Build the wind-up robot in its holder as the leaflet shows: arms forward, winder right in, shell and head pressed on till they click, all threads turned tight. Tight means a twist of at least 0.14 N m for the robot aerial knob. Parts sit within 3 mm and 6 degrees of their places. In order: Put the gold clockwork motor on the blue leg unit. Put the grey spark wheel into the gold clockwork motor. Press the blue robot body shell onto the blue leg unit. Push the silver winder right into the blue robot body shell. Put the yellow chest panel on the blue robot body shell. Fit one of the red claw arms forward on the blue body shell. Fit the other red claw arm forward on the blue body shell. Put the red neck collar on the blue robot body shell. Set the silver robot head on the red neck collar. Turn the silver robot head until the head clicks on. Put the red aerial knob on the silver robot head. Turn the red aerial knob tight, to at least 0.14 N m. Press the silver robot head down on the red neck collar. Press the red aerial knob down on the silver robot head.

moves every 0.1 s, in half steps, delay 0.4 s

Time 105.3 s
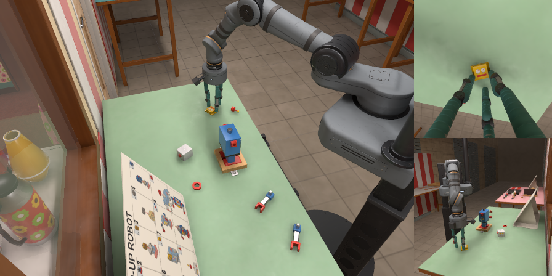C546 R504717515500600500403500526040e535601488

R527452455483506524500e548428502
R527462455483508524500
R523474461484508522500
R520482465484506522500
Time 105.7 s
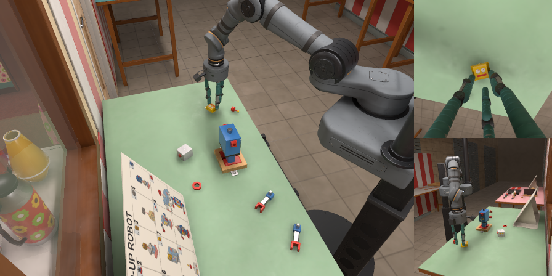C546 R505711513497600499404497527040e536596485

R520482465484506522500
R520482465485506523500
R520482461484508526500
R521480453481508530500
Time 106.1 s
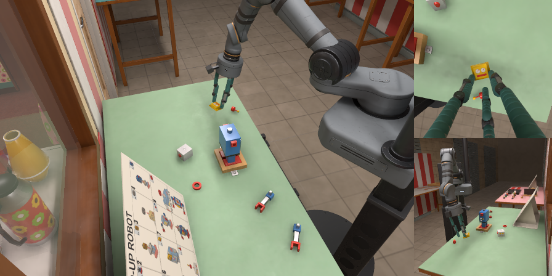C546 R511703502476596488408481534040e548582486

R525478447479508533500
R527476439473510540500
R529472434470512547500
R531470428469514549500
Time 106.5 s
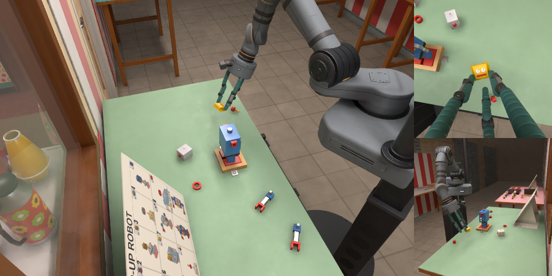C546 R515699495459589480414470541040e555580486

R530470426469514549500
R527470426471512548500
R526470424472510546500
R526470424473510543500
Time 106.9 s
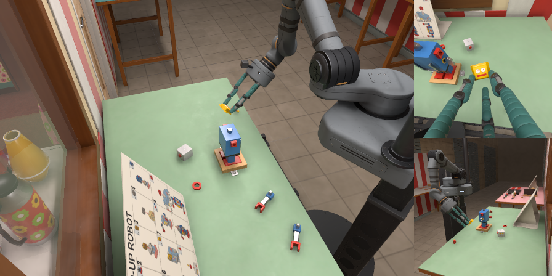C546 R522693479429563470434453558040e575587494

R524470423476508541500
R522470428480506535500
R518478430482504527500e585596477
R513494428486502521500
